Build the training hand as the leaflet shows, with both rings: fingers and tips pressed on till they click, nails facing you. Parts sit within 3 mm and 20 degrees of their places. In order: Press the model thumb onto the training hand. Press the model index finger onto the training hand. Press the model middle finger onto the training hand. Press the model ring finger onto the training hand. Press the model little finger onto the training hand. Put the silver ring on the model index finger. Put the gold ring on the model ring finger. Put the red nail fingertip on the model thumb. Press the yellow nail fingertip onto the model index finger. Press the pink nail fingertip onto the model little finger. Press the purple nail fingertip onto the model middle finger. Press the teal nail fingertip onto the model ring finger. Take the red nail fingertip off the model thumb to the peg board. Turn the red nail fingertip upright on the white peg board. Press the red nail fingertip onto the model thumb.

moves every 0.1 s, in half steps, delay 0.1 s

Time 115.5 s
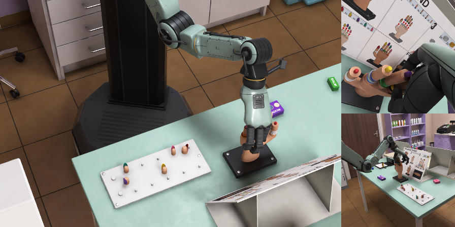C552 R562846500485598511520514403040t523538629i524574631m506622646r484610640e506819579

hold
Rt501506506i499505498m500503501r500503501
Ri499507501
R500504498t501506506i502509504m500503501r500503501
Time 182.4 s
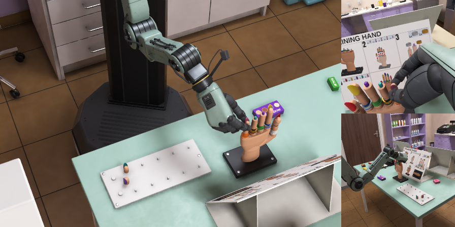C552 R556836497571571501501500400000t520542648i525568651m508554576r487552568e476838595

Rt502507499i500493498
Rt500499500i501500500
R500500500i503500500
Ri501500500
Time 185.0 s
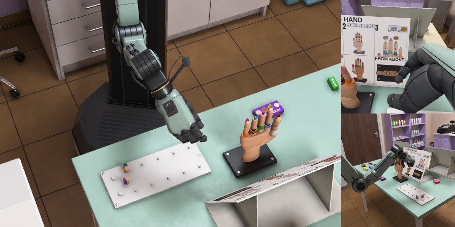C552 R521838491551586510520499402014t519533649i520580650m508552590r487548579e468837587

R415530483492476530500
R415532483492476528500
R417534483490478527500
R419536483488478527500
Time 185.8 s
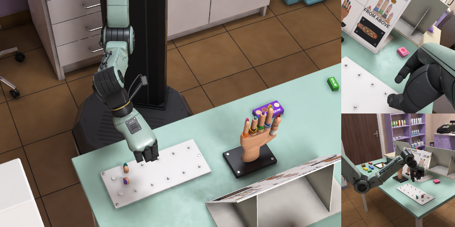C552 R480856483507600504554500416014t519533649i520580650m508552590r487548579e457834582

R443536489491488514500
R449534489496494508500
R457534490498498504500
R467534490
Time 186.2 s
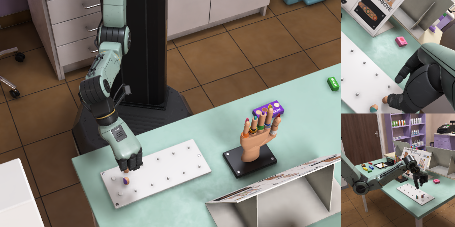C552 R468864480501600500560500420014t519533649i520580650m508552590r487548579e454835582

R476532493
R488520495
hold
hold
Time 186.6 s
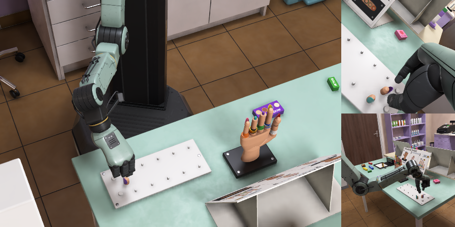C552 R465868479500600500560500420014t519533649i520580650m508552590r487548579e453835582

hold
R504514496
R506532492
R509538490
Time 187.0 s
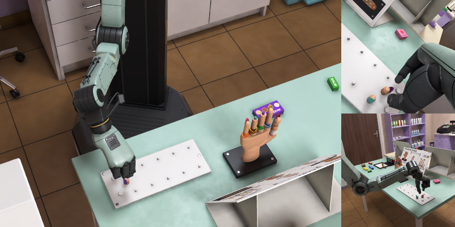C552 R466872479500600500559500420014t519533649i520580650m508552590r487548579e453835583

R509536490
R504532494
R502530498
R500524500
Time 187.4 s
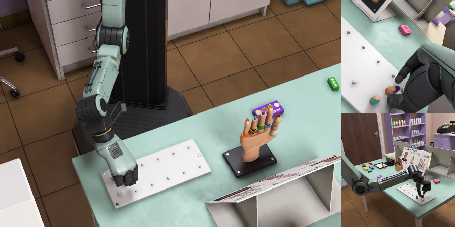C552 R467879477500600500560500420014t519533649i520580650m508552590r487548579e454835583

R500518500
R500510500
hold
hold
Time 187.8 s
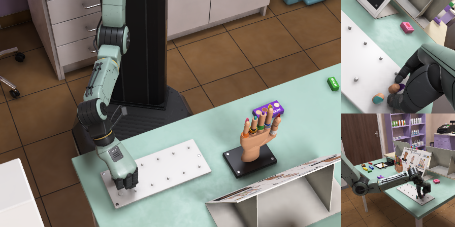C552 R467882477500600500559500420014t519533649i520580650m508552590r487548579e454835583

Rt500502500i500498500
Rt500505500i500495500
hold
Rt500504500i501495500
Rt500504500i501495500
Ri501495500
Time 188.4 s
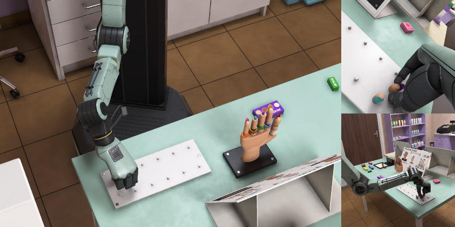C552 R467882477500600500559500420006t520538649i521574650m508552590r487548579e454835583

Rt500504500i500495500
Rt500503499i500496499m500500499
Rt501508497i501492497m500500497r500501497
Rt501512496i502488495m500499496r500500496
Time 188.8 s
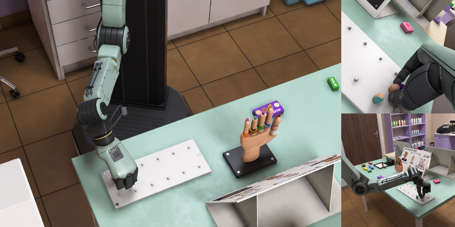C552 R467882477500600500559500420004t519539649i521572651m508552589r487548579e454835583

Ri502489496m500500496
R500496500t501513497i502488497m500500496r500500497
R500492500i502489497m500500496r500500497
R500486500i502488496m500500496r500500497
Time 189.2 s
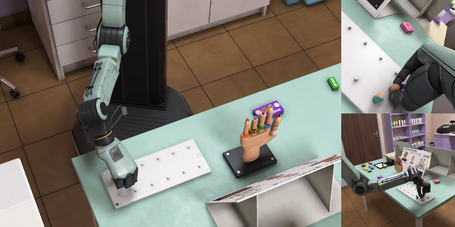C552 R467882477500600500559500420003t519540648i521571650m508552585r487548575e454835583

R500484500500502500500t502512497m500500496r500501497
R500490500500518500500m500500496r500501497
R500498502500538500500
R500500502500552500500t502512496m500501497r500501497
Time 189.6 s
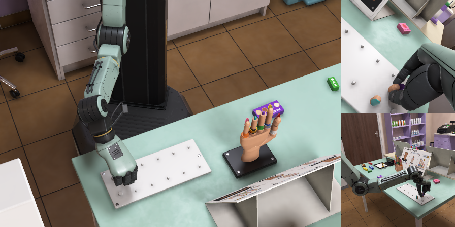C552 R467879477500600500551500414002t519540649i522571650m508552579r487550571e455836586

R502500500500560500500
R502498498500562502500
R500500500500562502500m500501499r500502499
R500500500500562502500
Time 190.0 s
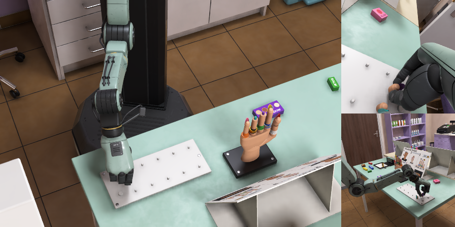C552 R467879477500600500514500401003t519540648i522571650m509553577r487550568e458838590

R502500500500560502500
R502500500500560502500
R500500500500562500500
R500500500500564500500
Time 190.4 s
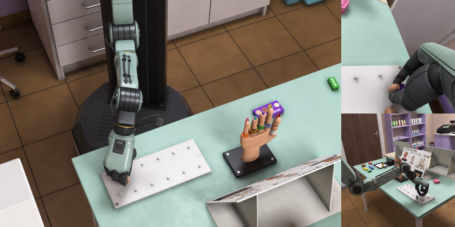C552 R467879477501600500461500408003t519540648i522571650m509554576r487552568e464838590

R502500500502566502500
R502500500502570502500
R500500498500568502500
R500500498502558502500
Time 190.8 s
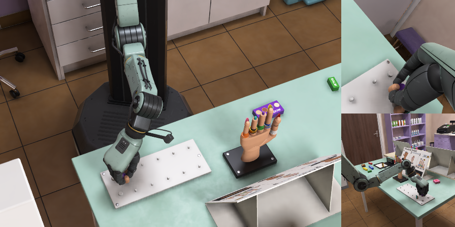C552 R467879477501600500424501435003t519540648i522571650m509554576r487552568e468835584

R500502500502544502500
R500508500502522500500
R500514500502506500500
R500514502
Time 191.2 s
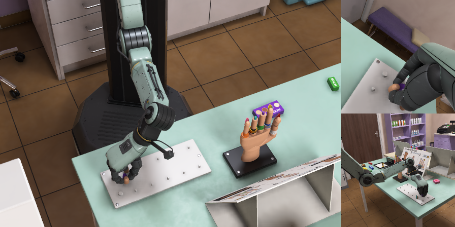C552 R467880477500600500407500463003t519540648i522571650m509554576r487552568e472830576

hold
R500504500
hold
R500500500
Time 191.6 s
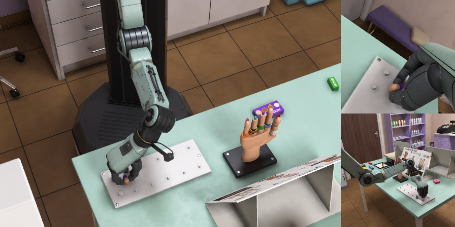C552 R467882477500600500407500463003t519540648i522571650m509554576r487552568e472830576

hold
Rt502508498i501492498
Rt500502500i500498500
Rt500499500i500501500
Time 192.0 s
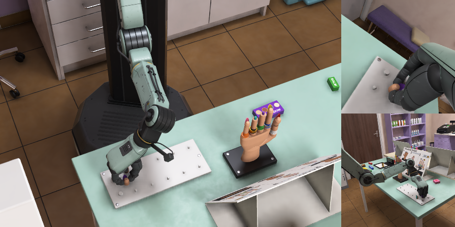C552 R467882477500600500407500463004t520539648i522572650m509554576r487552568e472830576

hold
Rt500499499i500501499
Rt500499500
Rt500496500i499504500
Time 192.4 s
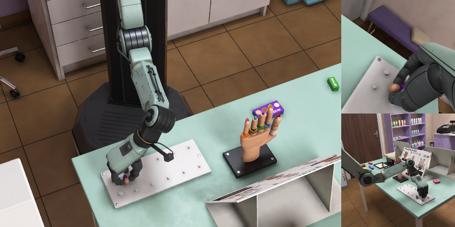C552 R467882477500600500407500463007t519537648i522573650m509554576r487552568e472830576

Rt500494500i499507500m500498504r500498504
Rt500496500i499506500m500497505r500497508
Rm500499508r500497508
Rr500499506
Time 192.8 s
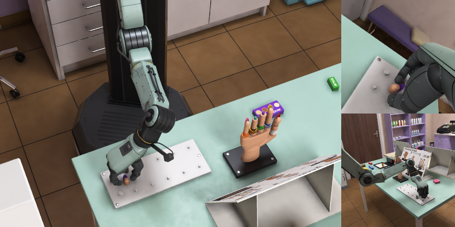C552 R467882477500600500407500463014t519533648i521580650m509551581r487549575e472830576

Rm500500504r500499504
Rm499500503r500500503
Rm499500503
Rr500500501
R500494500m500500503
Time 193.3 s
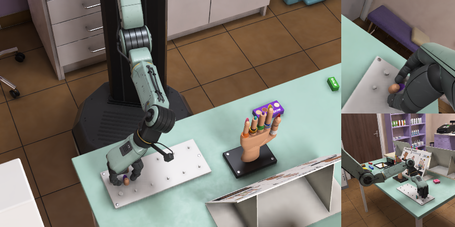C552 R467882477500600500407500463014t519533648i521580650m508552586r487549579e472830576

R500480500m500501502
R500468500498498500500m500501502
R500466500496490498500
R498472502494482498500
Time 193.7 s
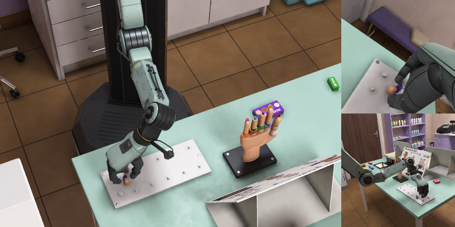C552 R467877477500600499408500461014t519533648i521580650m508552589r487548579e472831577

R498482502490476495500
R498492502488470493500
R498496502488466491500
R498496502488466491500
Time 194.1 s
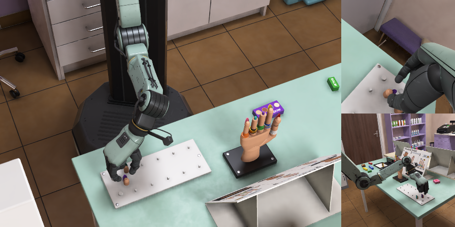C552 R467874477504600493416500446014t519533648i521580650m508552589r487548579e469835583

R496494502488468491500
R496496500489468489500
R496498500491468487500
R496498500491466487500
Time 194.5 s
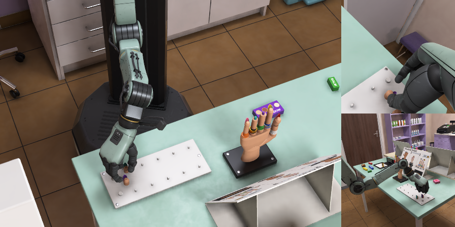C552 R467872477515598487435500424014t519533648i521580650m508552589r487548579e463839593

R494500498491466487500
R494506500493468488500
R496506498493468488500
R496506498495468486500
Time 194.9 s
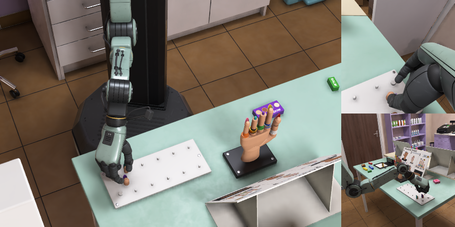C552 R466873477526596487454500411014t519533648i521580650m508552589r487548579e459841596

R496506500495468486500
R496506498495468486500
R496506498497466486500
R496506498499466486500
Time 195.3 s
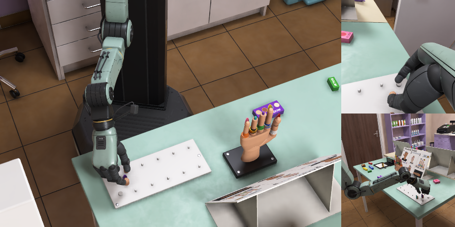C552 R466874476540591492481500402014t519533648i521580650m508552589r487548579e454840594

R496506496499468486500
R496506496501468484500
R496506498503468484500
R496506496503468486500
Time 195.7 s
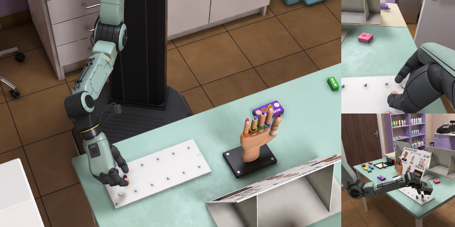C552 R466875476550586504507500400014t519533648i521580650m508552589r487548579e449836586

R498506496503466486500
R498506496503466486500
R498506496505470488500
R498508496505472488500
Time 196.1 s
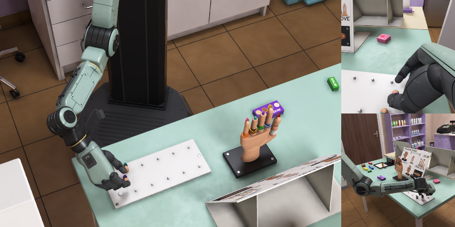C552 R466876476556580519532500405014t519533648i521580650m508552589r487548579e443828573

R498516498502480492500
R500524498502488496500
R500526500
R500520500
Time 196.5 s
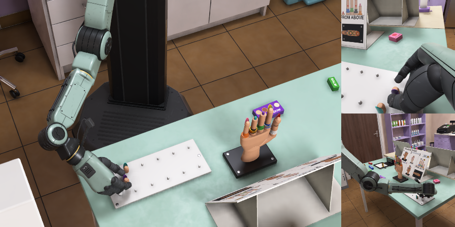C552 R466880476557576529545500411014t519533648i521580650m508552589r487548579e439821565

R500512500
hold
hold
hold
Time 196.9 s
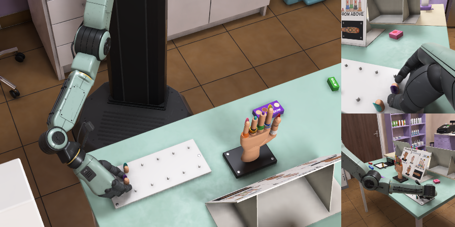C552 R466883476557577529545500411014t519533648i521580650m508552589r487548579e439821565

Rt500504500i500496500
hold
Rt500504500
Rt500503500i500496500
Rt500503500i500496500
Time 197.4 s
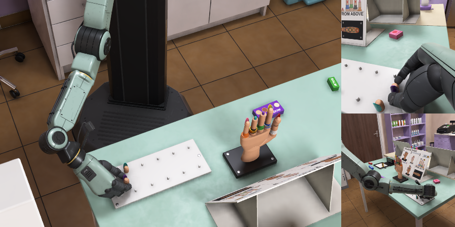C552 R466883476557577529545500411009t519537648i521576650m508553589r487548579e440821565

Rt500503500i500496500
Rt500503500i500496500
Rt500499500i500499500
Rt501504499i501495499m500500499r500500499
